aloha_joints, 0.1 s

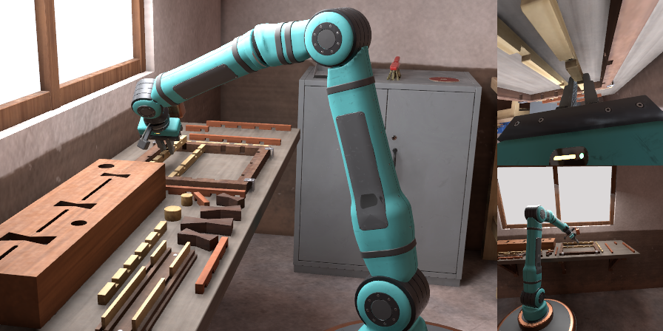R joints 29 11 103 -45 59 92, 631 -473 52, -11 -63 -77, 99 -17 0, 14. Camera 369 1407 546, 2 -96 -28, -100 -2 1
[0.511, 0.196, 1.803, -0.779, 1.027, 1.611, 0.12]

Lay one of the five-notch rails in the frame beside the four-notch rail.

[0.509, 0.199, 1.808, -0.801, 1.027, 1.626, 0.00]
